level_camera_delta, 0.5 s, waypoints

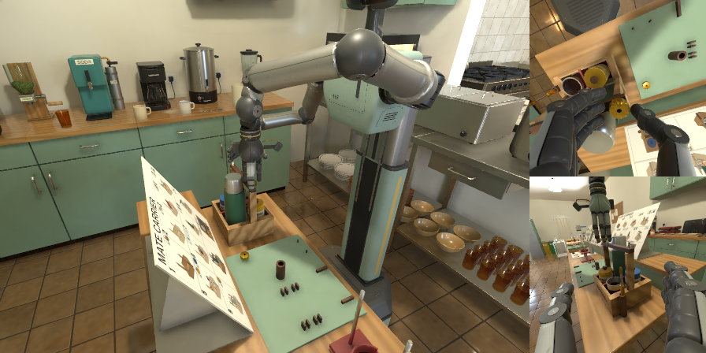R -74 494 1083, -8 3 -100, -100 1 8, 126, tips 0 -75 145, 23 74 147, 0 74 147, -23 74 147. L -43 447 786, 0 100 0, 1 0 -100, 37, tips 0 28 145, 23 -25 146, 0 -26 146, -23 -26 146. Base. Camera 682, 0 48 88, 100 0 0

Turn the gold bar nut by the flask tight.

R500500500 L498500498499513500475t500490498i500506500m500506500r500506500 B500500500
